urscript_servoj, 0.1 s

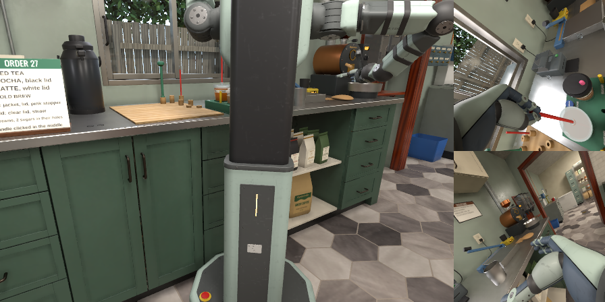R joints 80 108 50 131 -40 11 -33, 416 -378 1091, 76 63 -18, 64 -77 0, 81, tips 13 -16 101, 18 94 102, 3 95 103, -11 95 99. L joints 164 3 6 109 11 -19 1, 533 208 1226, -1 3 -100, -99 -10 1, 0, tips 13 -32 105, 21 -40 105, 5 -45 105, -9 -35 51. Torso joints 839. Base. Camera -902 2 1131, 95 12 -30, 12 -99 1
servoj([1.3972, 1.8852, 0.8643, 2.2790, -0.7037, 0.1920, -0.5682]) # right
rq_move(0) # right
set_thumb([0.013, -0.016, 0.101]) # right
set_index([0.018, 0.094, 0.102]) # right
set_middle([0.003, 0.095, 0.103]) # right
set_ring([-0.011, 0.095, 0.099]) # right
servoj([2.8626, 0.0459, 0.0970, 1.8985, 0.1993, -0.3313, 0.0216]) # left
rq_move(255) # left
set_thumb([0.013, -0.032, 0.105]) # left
set_index([0.021, -0.040, 0.105]) # left
set_middle([0.005, -0.045, 0.105]) # left
set_ring([-0.009, -0.035, 0.051]) # left
set_torso([0.839])
set_base([0.000, 0.000, 0.0000])

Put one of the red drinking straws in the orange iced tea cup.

rq_move(1) # right
set_thumb([0.013, -0.015, 0.101]) # right
set_index([0.018, 0.095, 0.101]) # right
servoj([2.8545, 0.0462, 0.0972, 1.9054, 0.1985, -0.3173, 0.0240]) # left
rq_move(253) # left
set_thumb([0.012, -0.036, 0.103]) # left
set_index([0.020, -0.039, 0.105]) # left
set_middle([0.005, -0.041, 0.104]) # left
set_base([0.000, 0.000, 0.0002])
